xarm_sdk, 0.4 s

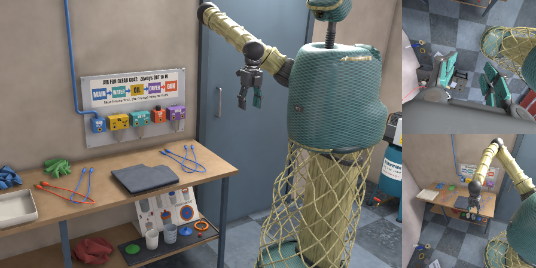R 497 -6 1314, -1 0 -100, -99 13 1, 60. Base. Camera 1496 1191 1774, -50 -79 -36, -85 52 3
arm.set_servo_cartesian([497.5, -6.0, 1314.3, 179.6, 0.2, -97.3])
arm.set_gripper_position(457)
base.move(0.0, 0.0, 0.0)

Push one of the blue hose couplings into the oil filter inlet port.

arm.set_servo_cartesian([536.7, -106.4, 1314.6, 180.0, -0.1, -127.8])
